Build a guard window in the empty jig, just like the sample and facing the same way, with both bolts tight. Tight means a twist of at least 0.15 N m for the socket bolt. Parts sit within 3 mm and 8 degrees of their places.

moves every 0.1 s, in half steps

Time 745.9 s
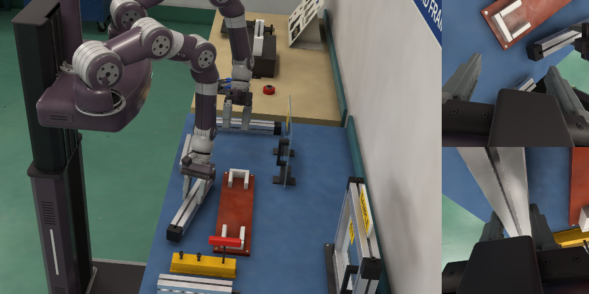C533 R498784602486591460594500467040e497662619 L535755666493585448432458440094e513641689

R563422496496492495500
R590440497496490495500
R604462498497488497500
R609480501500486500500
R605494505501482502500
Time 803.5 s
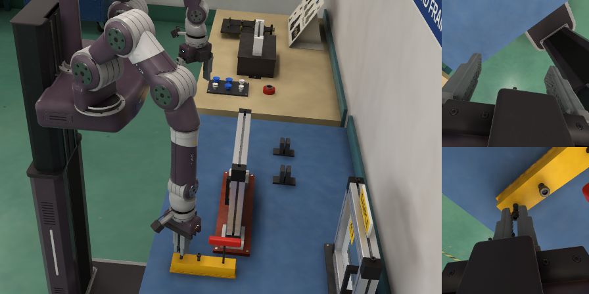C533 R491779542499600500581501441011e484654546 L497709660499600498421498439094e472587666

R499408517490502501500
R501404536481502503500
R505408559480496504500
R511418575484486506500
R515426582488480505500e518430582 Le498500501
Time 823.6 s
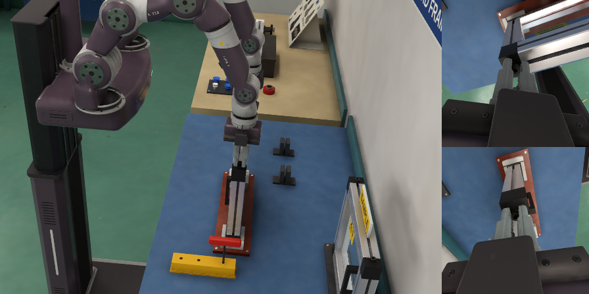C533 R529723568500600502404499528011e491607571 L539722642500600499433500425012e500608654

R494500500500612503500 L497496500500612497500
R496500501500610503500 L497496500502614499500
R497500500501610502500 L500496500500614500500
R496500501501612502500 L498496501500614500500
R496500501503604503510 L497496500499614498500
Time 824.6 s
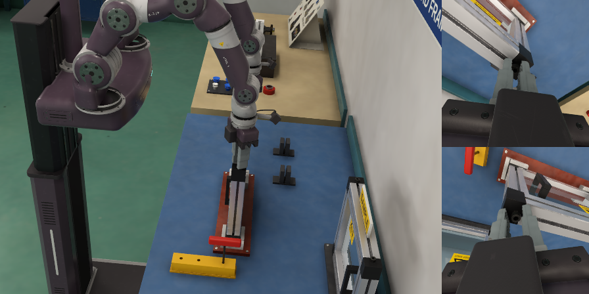C533 R529723567500600502461498592021e491607571 L539722642500600500459500591012e500608654

R497498500500386497500 L497496500499606498510
R497498500500386497500 L497496500499568498509
R497498500500386497500 L497496500500516500500
R498498501499386498500 L498498501500456500500
R498498501499388498500 L498500501500410500500
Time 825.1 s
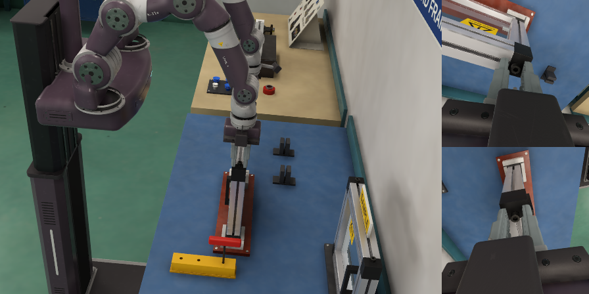C533 R529723567500600502400500501021e490607571 L539722642501600500486500599021e500608654

R498500501499388498500 L498500501500390500500
R498498501499386498500 L498498501500386500500
R498498501500386500500 L497498500500386500500
R497498500502388499500 L497498500500386500500
R497498500500388497500 L497498500500388500500
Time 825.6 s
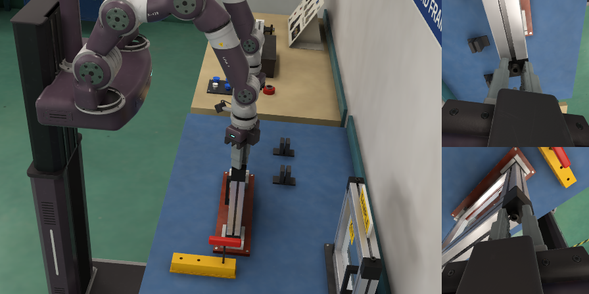C533 R529723567500600502448502415021e491608571 L539722642501600500407501537021e500608654

R498498501500386497500 L498498501500388500500
R498498501499386498500 L497498503500386500500
R498498501499388498500 L498498501500386500500
R498498501499388498500 L498498501500388500500
R497498500500386497500 L497500500500388500500
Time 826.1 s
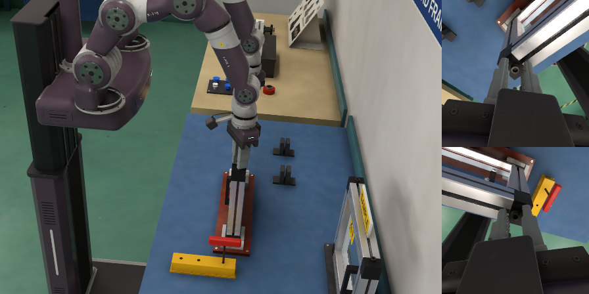C533 R529723568499600502548502412021e490608571 L539722642501600500421501439021e499608654

R497498500500386497500 L497498500500386500500
R497498500500386497500 L497498500500386500500
R498498501497388497500 L498498501500388500500
R498498501497388497500 L498500501498388501500
R498498501499386498500 L498498501498386501500
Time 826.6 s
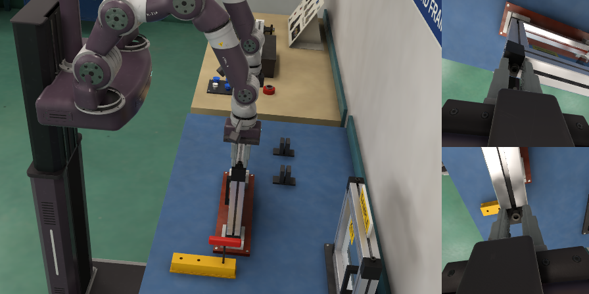C533 R529723567500600502600500498021e490608571 L539722642500600499514499401021e499608654

R498498501500386497500 L497498503500386500500
R497498500500388497500 L498498501502388499500
R497498500499388498500 L497498500500388500500
R497498500499388498500 L497498500500388500500
R497498503500394497500 L498498501500386500500
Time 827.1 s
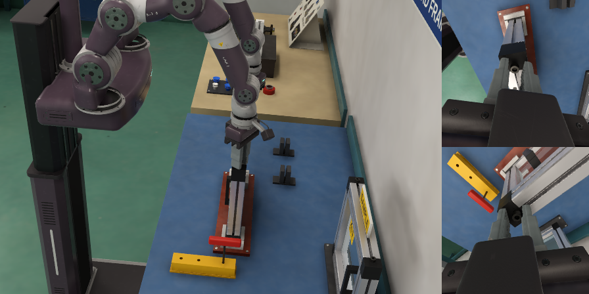C533 R529723567499600502553499585021e490608571 L539722642500600500592500462021e499608654

R498498501500434497500 L498500501500386500500
R498498501500476500500 L497500500499386498500
R497498500500496500500 L497498500500388500500
L497498500500388500500
L498498501500388500500
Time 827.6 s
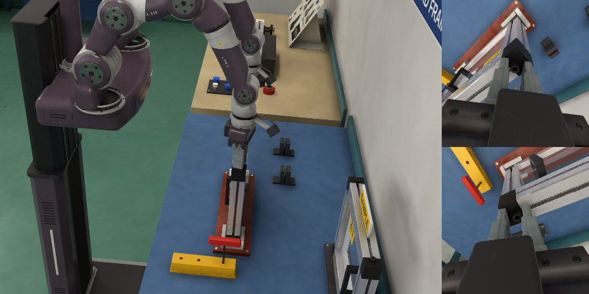C533 R529723567500600502535498594021e490608571 L539722642501600499579500561021e499608654

R498500501 L497498503500394500500
L497498503500434500500
L497498500500476500500
hold
hold
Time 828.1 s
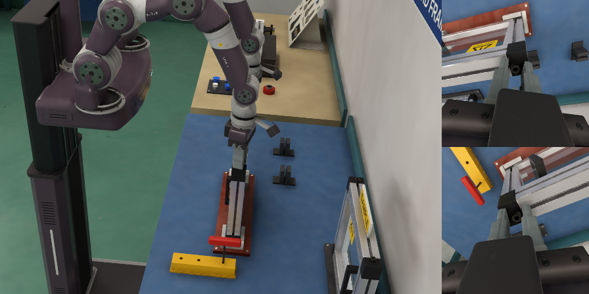C533 R529724567500600502535498594021e490608571 L539722642501600499549501587021e499608654

R497496500498500501479 L497500503502500499479
R496494501496508501500 L497502503502508499500
R496494501497546500500 L497500500502546499500
R497494500498588501500 L497498500500588500500
R497494500500610500500 L496498501500610500500
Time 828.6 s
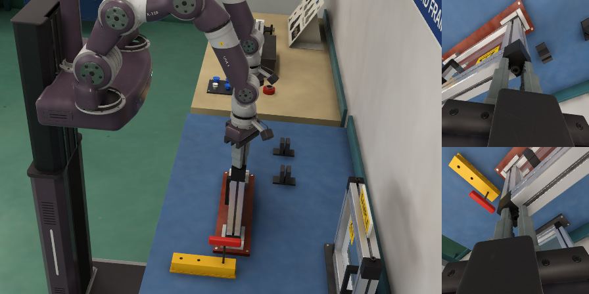C533 R529723567499600501571500570012e490608571 L539722642501600500581499559015e499608654

R497494500500614500500 L497498503500612500500
R497494500498614501500 L497498503500612500500
R497494500498614501500 L498498501500614500500
R497494500498612501500 L498498501500614500500
R497494500500612500500 L498498501500612500500
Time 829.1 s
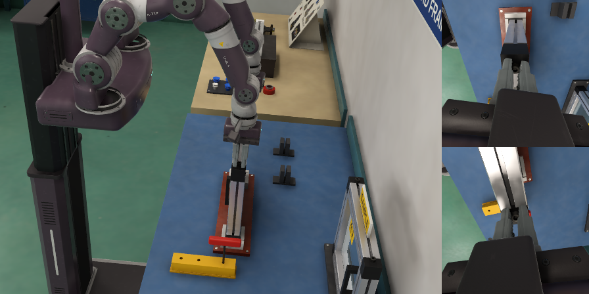C533 R529723567499600501597501474012e490608571 L539722642501600500591499459012e499608654

R497494500500614500500 L498498501500612500500
R497494500498614501500 L498498501502612499500
R498494501498612501500 L498498501502612499500
R498494501498612501500 L497498500500614500500
R497494503499614498500 L497498500500614500500
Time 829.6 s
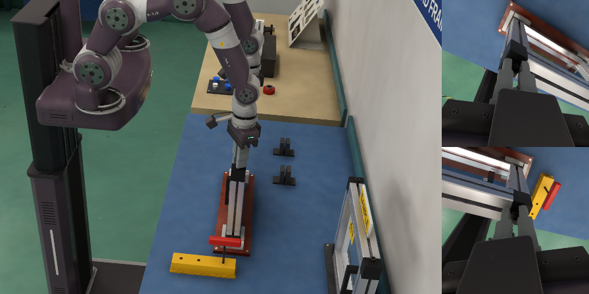C533 R529724567499600500526501403012e490608571 L539722642501600500511500401012e499608654

R496494501499614498500 L498498501500614500500
R497494500500614500500 L496498501500614500500
R497494500500614500500 L497498500502612499500
R497494500500614500500 L497498500502612499500
R497494500499612498500 L498498501500612500500
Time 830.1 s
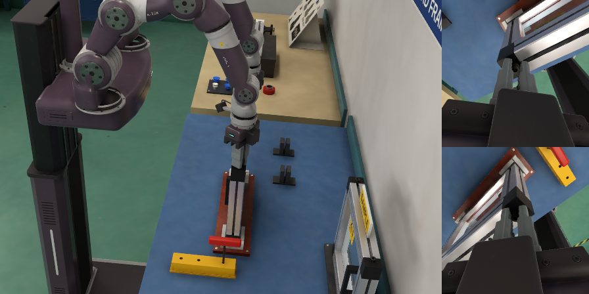C533 R529724567499600501429500430012e490608571 L539722642501600500420501440012e499608654

R498494501498612501500 L498498501500614500500
R498494501498614501500 L498498501502614499500
R497492500500614500500 L497498500502612499500
R496492501499612498500 L497498500500612500500
R497492500499614498500 L497498500500614500500
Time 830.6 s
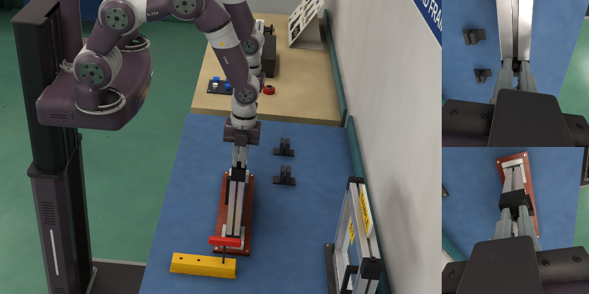C533 R529724567499600500401499515012e490608571 L539722642501600500404501529012e499608654

R497492500500614500500 L497498503500614500500
R498492501500614500500 L497498503500612500500
R498494501500612500500 L497498503500612500500
R497494500498612501500 L496498501500612500500
R497492500497606500510 L496496501500606500510
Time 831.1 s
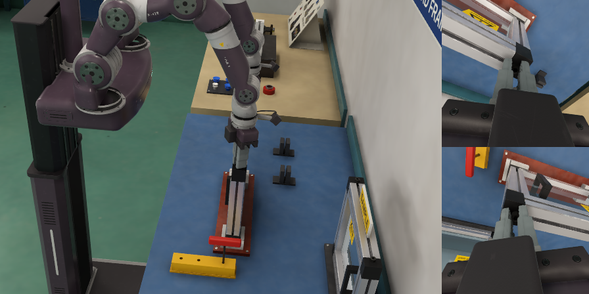C533 R529724567499600501473499596012e490608571 L539722642501600500487500599013e499608654

R496492501499566498509 L497496500500566500509
R496492501499516498500 L498498501500516500500
R496500501500458500500 L498500501500458500500
R498500501500412500500 L498500501499412498500
R500500500500390500500 L498498501499390498500
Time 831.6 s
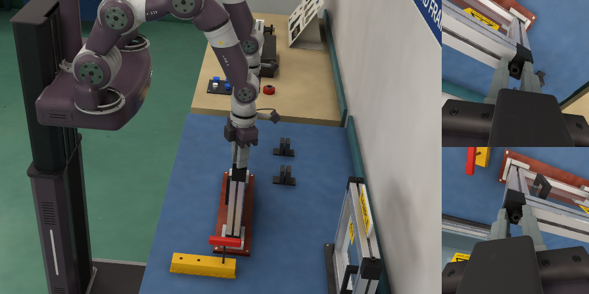C533 R529723567500600500462499592021e490607571 L539722642501600500475501597021e499609654

R498498501498386501500 L497498500500386500500
R496498501500386500500 L497498500500386500500
R496498501500386500500 L497498500500386500500
R497498500500386500500 L497498503500386500500
R498498501500388500500 L498498501500386500500
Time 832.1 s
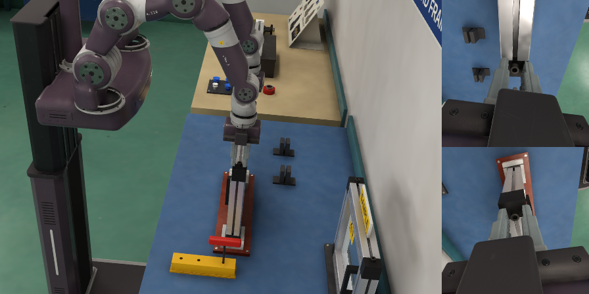C533 R529723567499600500400499502021e490607572 L539722642501600500401501516021e499608654

R498498501500388500500 L498498501500388500500
R498498501500386500500 L497498500500388500500
R497498500500388500500 L497498500500388500500
R497498500500388500500 L498498501500386500500
R497498500500388500500 L498498501499386498500
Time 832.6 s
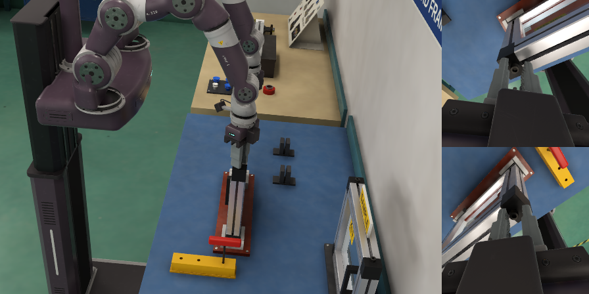C533 R529723567500600500448500415021e490607571 L539722642501600500437501422021e499609654

R498498501500386500500 L498498501499388498500
R498498501500386500500 L496498501500388500500
R498498501500388500500 L497498500500388500500
R497500500500388500500 L498500501499388498500
R497500500500386500500 L498500501499386498500
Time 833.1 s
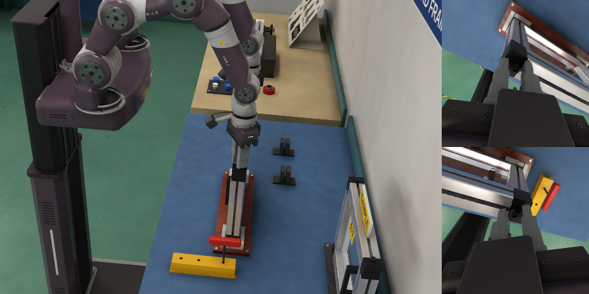C533 R529723567499600501548501412021e490607571 L539722642501600500535500406021e499609654

R498498501500386500500 L498498501498386501500
R498496501499388498500 L497496500500388500500
R497498500499388498500 L497498500499388498500
R496498501500386500500 L497498500499386498500
R497498503500386500500 L498498501500386500500
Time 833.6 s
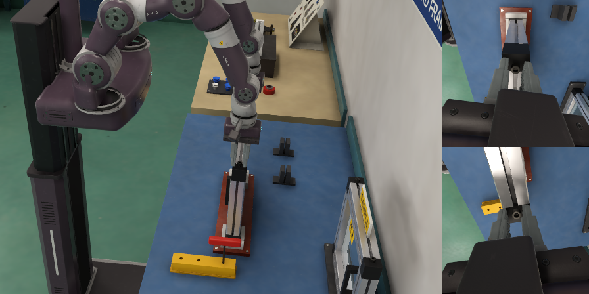C533 R529723567499600500599501487021e490607571 L539722642501600500596499473021e499609654

R498498501500386500500 L498498501500386500500
R498498501500388500500 L498498501499388498500
R497498500500388500500 L498498501499388498500
R497498500499388498500 L497498500500388500500
R497498500500394500500 L497498500500394500500
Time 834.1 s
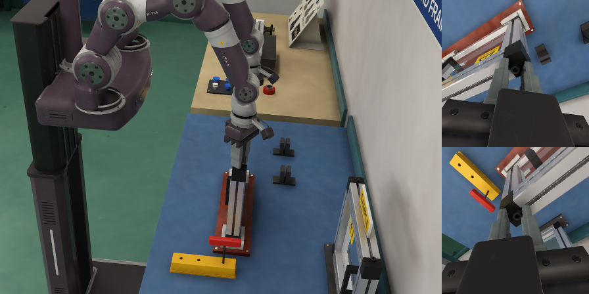C533 R529723567499600500553501585021e490607571 L539722642501600500565500576021e499609654

R498498501500432500500 L498498501502432499500
L498498501
hold
hold
R498500501502500499479 L498500501497500500479
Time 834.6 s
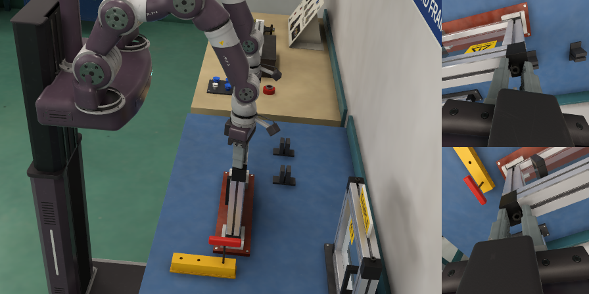C533 R529723567499600500535500594021e490607572 L539722642501600500548499588021e499609654

R500502503502508499500 L498500501497508500500
R500502503502546499500 L497500500498546501500
R498502501500588500500 L497500500500588500500
R498502501500610500500 L497500500500610500500
R498502501500614500500 L497500500500614500500
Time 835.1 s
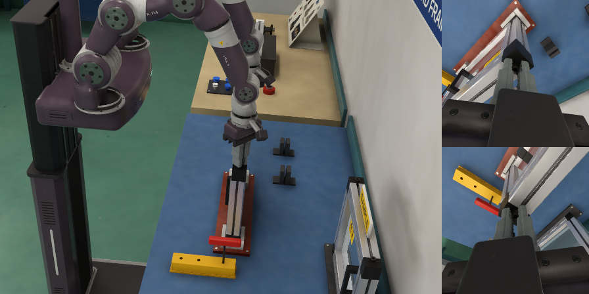C533 R529723568500600500584500555010e490607572 L539722642501600499591499541011e499609654

R497502500500614500500 L497500500500614500500
R497502500501614502500 L497500500500612500500
R497502500501614502500 L497500500500612500500
R497502500500614500500 L497500500500614500500
R497502500500614500500 L497500500500614500500
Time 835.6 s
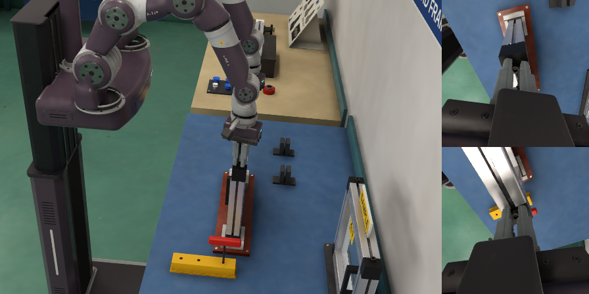C533 R529723568500600500590500456010e490607572 L539722642501600500581499442011e499609654

R497502500501614502500 L498500501499612498500
R497502500501614502500 L498500501499612498500
R496500501500612500500 L497500500500614500500
R496500501500614500500 L497500500500614500500
R496500501501614502500 L497500500500612500500
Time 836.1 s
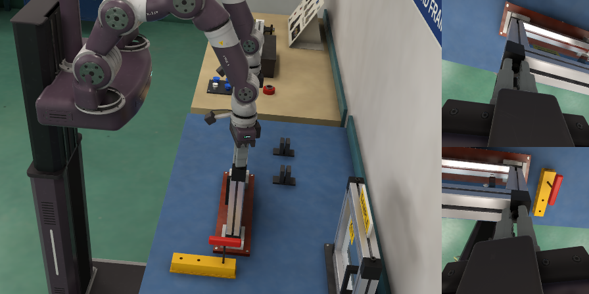C533 R529723568500600500507500400010e490607572 L539722642501600499491499400011e499609654

R497500500501612502500 L498500501500614500500
R498500501501612502500 L497500500499614498500
R497500503500612500500 L497500500499612498500
R496500501500612500500 L497500500500614500500
R496500501502612499500 L498500501500614500500
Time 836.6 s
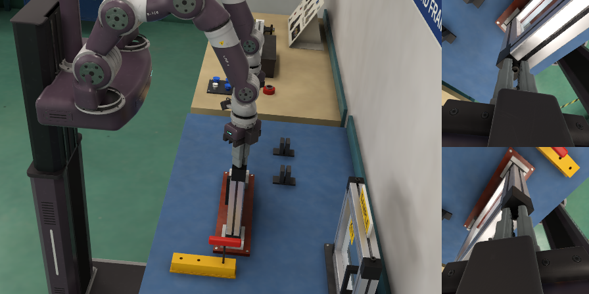C533 R529723568499600500424500435010e490607572 L539722642501600499414500449011e499609654

R498500501502614499500 L498500501499614498500
R498500501501614502500 L497498500499612498500
R498500501501612502500 L497498500500612497500
R498500501500612500500 L498498501500614497500
R497500503500612500500 L498498501499614498500
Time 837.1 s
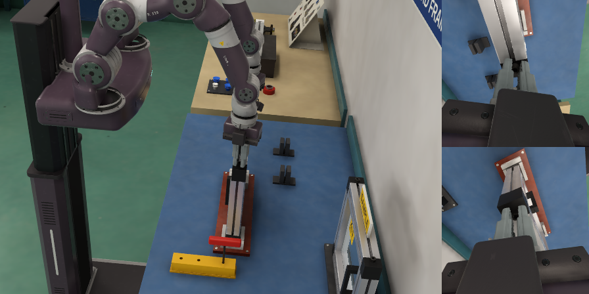C533 R529723568499600500405499533010e490607571 L539722642501600499413501549011e499609654

R497500503500612500500 L497498500499612498500
R498500501500612500500 L497498500499612498500
R498500501500612500500 L497498500499614498500
R498500501500604500511 L498498501499606498510
R498500501500564500500 L500498500499566498500
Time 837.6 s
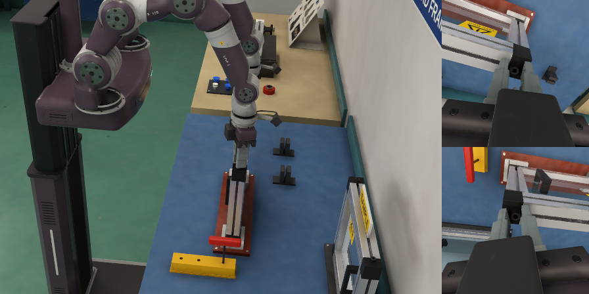C533 R529723568499600500484500599021e490607572 L539722642501600499503501600021e499609654

R497500500500516500500 L500498500499516498500
R498498501502456499500 L497498500500456500500
R498498501500410500500 L496498501500410500500
R497498500500390500500 L497498500500390500500
R497498500500388500500 L498500501500388500500
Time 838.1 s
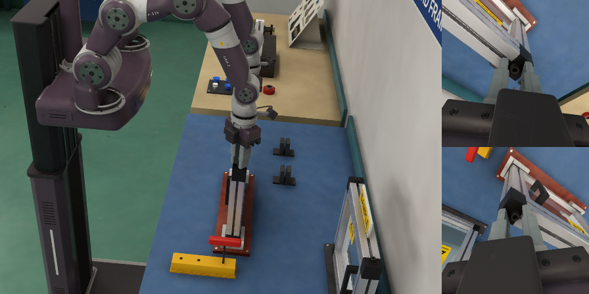C533 R529723568499600501431499572021e490608571 L539722642501600499446501584021e499609654

R498498501500388500500 L498500501500386500500
R498498501499386498500 L498498501500386500500
R498498501502386499500 L497498500498386501500
R497498500502386499500 L497498500498388501500
R497498500500386500500 L498498501501388502500
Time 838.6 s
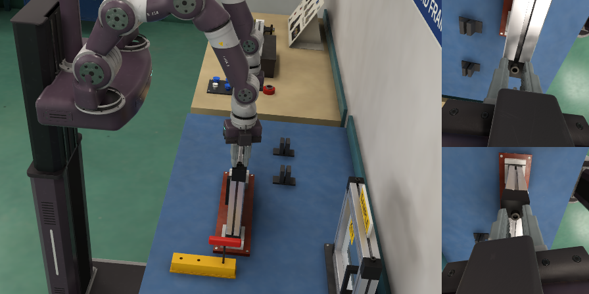C533 R529723568500600501403500476021e490608571 L539722642501600499400501496021e499609654

R498498501500386500500 L498498501501386502500
R498498501500388500500 L497500500500386500500
R497498500499388498500 L498500501500386500500
R497498500499388498500 L498498501500388500500
R498498501500386500500 L497498500500388500500
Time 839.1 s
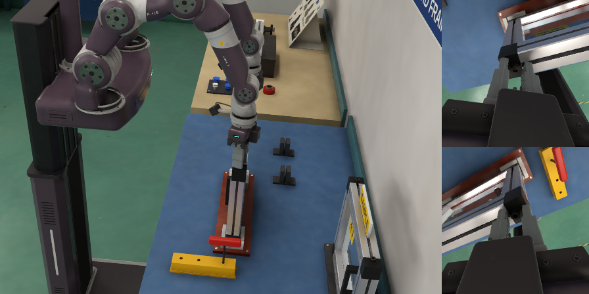C533 R529723568500600501471500404021e490608571 L539722642501600500454500411021e499609654

R498498501500386500500 L497498500500386500500
R498498501500388500500 L498498501498386501500
R497500500499386498500 L498498501498386501500
R497500500499386498500 L498498501500388500500
R497498500500388500500 L497498500500388500500
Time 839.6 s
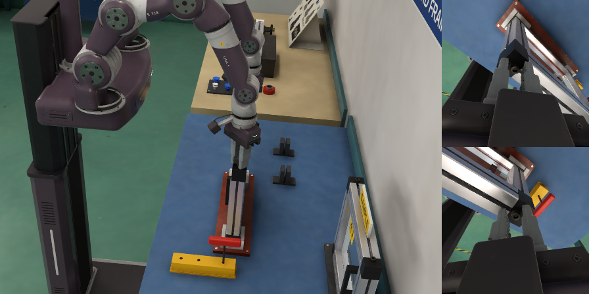C533 R529724568500600501561501421021e490608571 L539722642500600499544499410021e499609654

R498496501500388500500 L497498500500388500500
R498498501499386498500 L498498501500388500500
R498498501499386498500 L498500501500386500500
R498498501500388500500 L497500503500386500500
R498498501500388500500 L496498501500388500500
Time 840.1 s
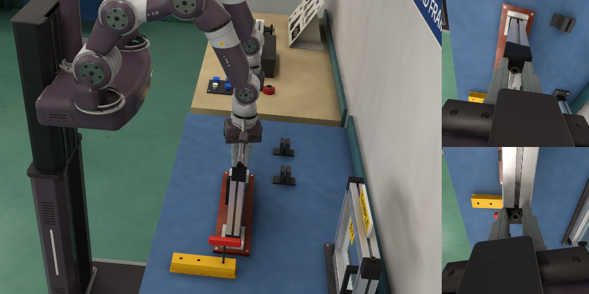C533 R529723568499600501599501512021e490608571 L539722642501600499600499493021e499609654

R497500500499386498500 L497498500500388500500
R496498501499386498500 L497498500500388500500
R496498501500388500500 L498498501500386500500
R498498501500396500500 L498498501500394500500
R498498501502434499500 L498498501500434500500
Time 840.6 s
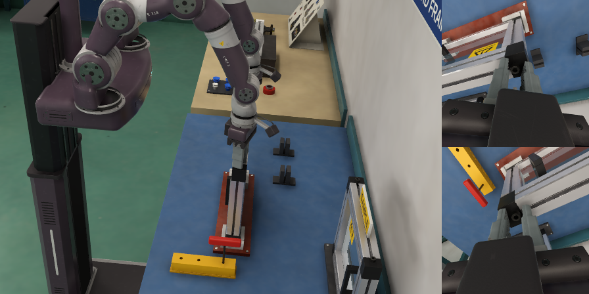C533 R529723568499600500535500594021e490608572 L539722642501600499552500585021e499609654

R498498501 L497498500500476500500
R497498500500496500500
hold
hold
R498500501500500500479 L498500501502500499479
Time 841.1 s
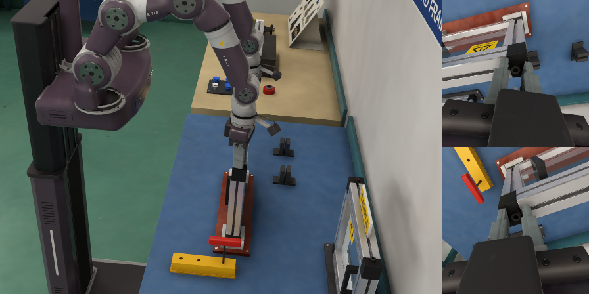C533 R529723568499600501531500595021e490608571 L539722642501600499549500587021e499609654

R498500501500508500500 L498502504503508500500
R497500500499548498500 L497502503501546502500
R497500500500590500500 L498502501500588500500
R497500500500608500500 L497502503500610500500
R497500500498612501500 L498502501500614500500
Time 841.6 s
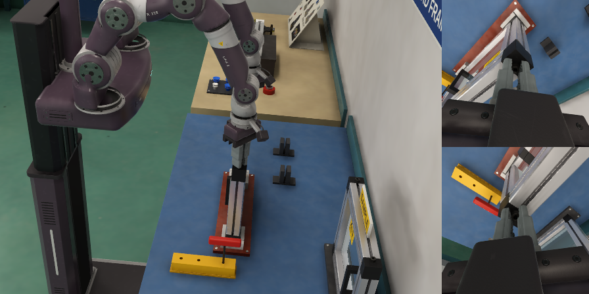C533 R529723568500600500582500558012e490608571 L539722642501600500591499541012e499609654

R498500501498614501500 L498502501500614500500
R497500500500614500500 L497502503500614500500
R497500500500612500500 L497502503500614500500
R497500500500612500500 L498502501500614500500
R498500501500614500500 L498502501500614500500
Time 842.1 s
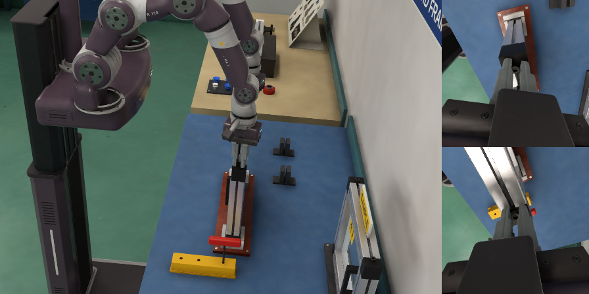C533 R529724568500600500591500458012e490608572 L539722642501600500582499442012e499609654

R498500501500614500500 L497502500500614500500
R497500500501612502500 L496502501500614500500
R497500500501612502500 L497500503500614500500
R496500501500614500500 L498500501500614500500
R496500501500614500500 L498500501500614500500
